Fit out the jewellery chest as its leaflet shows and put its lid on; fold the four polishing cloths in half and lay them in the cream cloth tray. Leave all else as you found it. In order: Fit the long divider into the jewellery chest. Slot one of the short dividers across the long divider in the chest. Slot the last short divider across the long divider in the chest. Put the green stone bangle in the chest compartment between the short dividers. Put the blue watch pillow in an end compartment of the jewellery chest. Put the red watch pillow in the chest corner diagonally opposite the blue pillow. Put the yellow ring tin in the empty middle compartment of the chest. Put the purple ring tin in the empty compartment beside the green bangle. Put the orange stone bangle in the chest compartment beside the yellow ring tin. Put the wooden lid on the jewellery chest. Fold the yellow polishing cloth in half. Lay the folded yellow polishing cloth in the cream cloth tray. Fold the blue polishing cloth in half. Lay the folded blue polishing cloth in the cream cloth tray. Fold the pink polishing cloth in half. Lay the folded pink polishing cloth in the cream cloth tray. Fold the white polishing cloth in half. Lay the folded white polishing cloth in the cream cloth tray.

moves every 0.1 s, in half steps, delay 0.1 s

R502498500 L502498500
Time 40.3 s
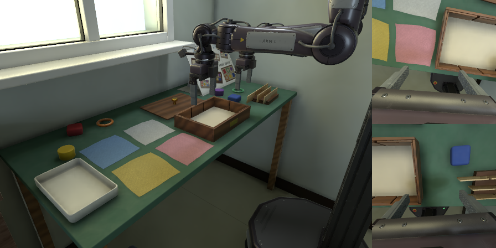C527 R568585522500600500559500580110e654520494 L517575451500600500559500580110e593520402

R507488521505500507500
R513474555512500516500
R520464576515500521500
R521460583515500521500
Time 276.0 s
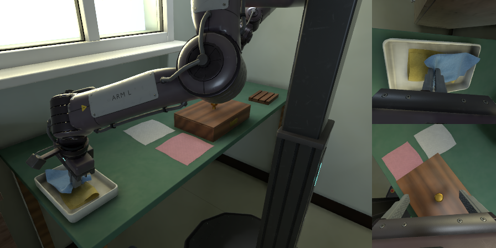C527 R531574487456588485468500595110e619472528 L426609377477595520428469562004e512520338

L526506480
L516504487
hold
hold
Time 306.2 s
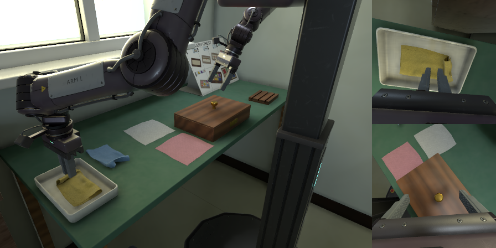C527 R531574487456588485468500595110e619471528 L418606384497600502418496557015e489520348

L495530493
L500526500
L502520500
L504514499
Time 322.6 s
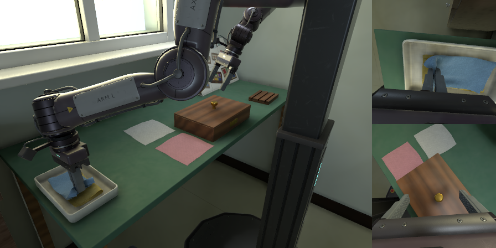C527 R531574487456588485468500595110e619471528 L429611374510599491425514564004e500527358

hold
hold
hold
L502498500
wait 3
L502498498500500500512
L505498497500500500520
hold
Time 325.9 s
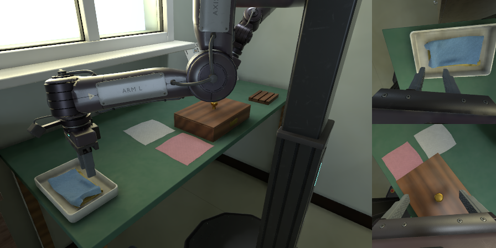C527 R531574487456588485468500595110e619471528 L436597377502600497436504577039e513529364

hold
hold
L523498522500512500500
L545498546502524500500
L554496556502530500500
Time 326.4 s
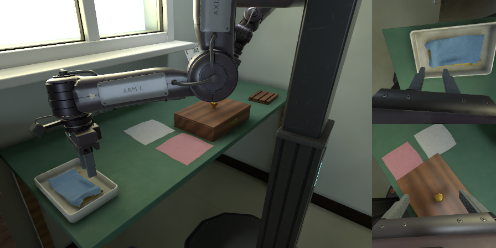C527 R531574487456588485468500595110e619471528 L438597378502600497439504579039e515529363

L554496554502530500500
L552498553502528500500
L552498551502528500500
L552498551502528500500
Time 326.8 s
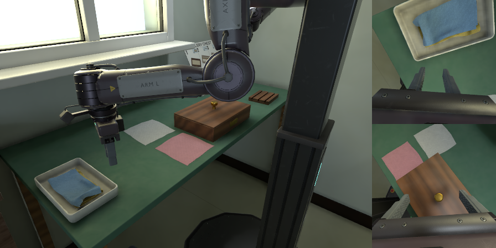C527 R531574487456588485468500595110e619471528 L450597391501600498458503591039e522528361

L552498553502530500500
L552498553502530500500
L552498553502528500500
L552498553502528500500
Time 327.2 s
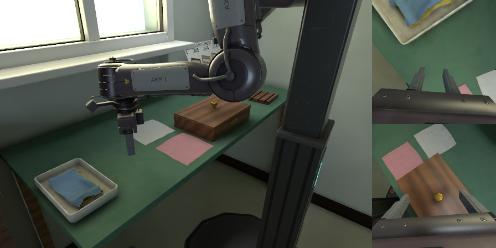C527 R531574487456588485468500595110e619472528 L461596402500600498480502598039e525526355

L552498551502528500500
L552498551502528500500
L552498551502530498500
L550500553502530498500
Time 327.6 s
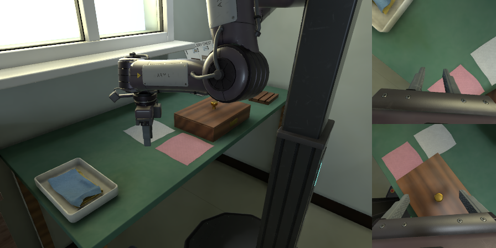C527 R531574487456588485468500595110e619472528 L473596414500600499501501600039e522525350

L552502551502530500500e462504500
L555504550500532500500e455504503
L555508548500532500500e462504512
L555508548502532500500e466506519
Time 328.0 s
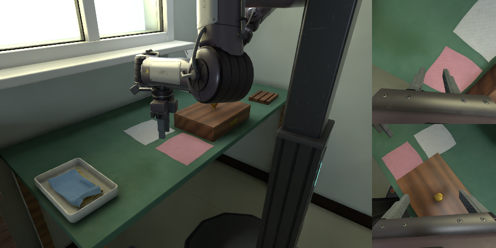C527 R531574487456588485468500595110e619472528 L484597426500600499525501597039e514526350

L555508548502532498500e469508525
L555508548500534498500
L557508548500534500500
L555508548500532500500
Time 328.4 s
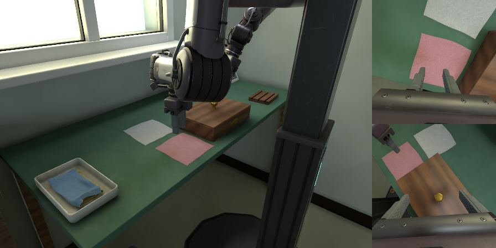C527 R531574487456588485468500595110e619471528 L496599437500600500548500588039e507527355

L551506545502530500500
L532502526502518500500
L509500506500506498500
hold
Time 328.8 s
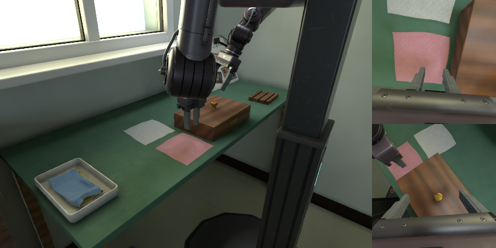C527 R531574487456588485468500595110e619472528 L506600446499600500565501576039e503528363

hold
L509516506
L516534513
L511542510
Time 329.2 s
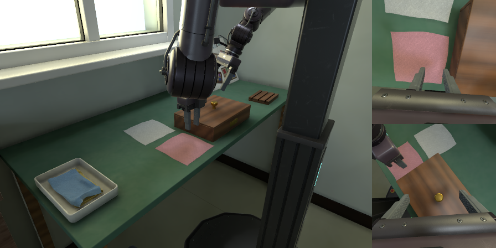C527 R531574487456588485468500595110e619472528 L507601447500600500565500576039e503528364

L506544503
L502540498
L500534498
L500526498
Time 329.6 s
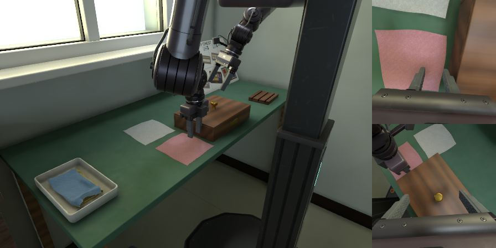C527 R531574487456588485468500595110e619472528 L509611449500600499565500576039e497528367

L500518498
L500512498
L500508498
L500506498
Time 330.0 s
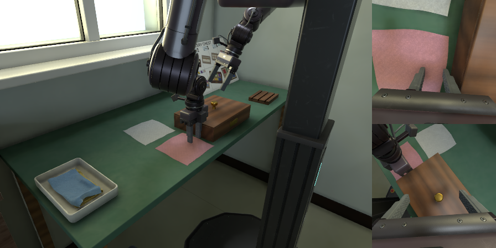C527 R531574487456588485468500595110e619472528 L509616449500600500565500576039e495528369

L501506496e491498507
L500504498
L500502498500500500496
L499504496
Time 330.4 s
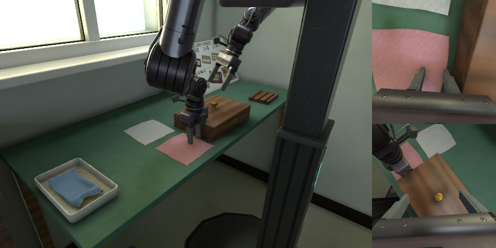C527 R531574487456588485468500595110e619472528 L509617449500600500565500576039e494527370

L499504496500500500490
L497504493500500500495
L495504491500500502497
L495504491
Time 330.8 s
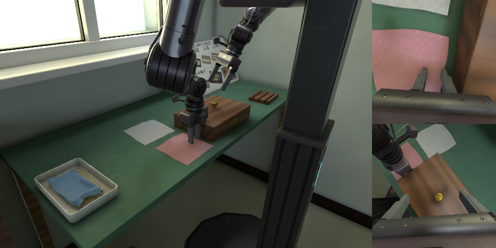C527 R531574487456588485468500595110e619472528 L509617449501600500565499576029e494527370

L494504489500500500493
hold
L494504489498500502490
hold
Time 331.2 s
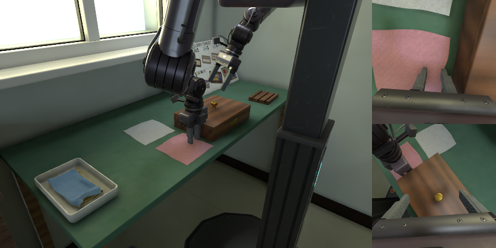C527 R531574487456588485468500595110e619472528 L508617448500600501565499576025e493527369

L497504491500500500494
L496504489
L496504489498500500493
L496504489498500502493
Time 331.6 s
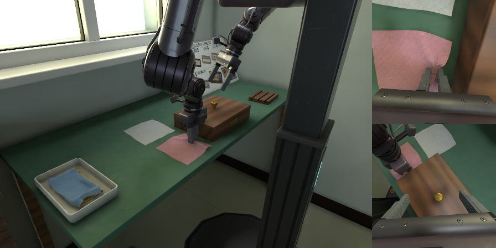C527 R531574487456588485468500595110e619472528 L508617447500600501566499575015e493527368

L497504491
hold
L495504491
L494504489
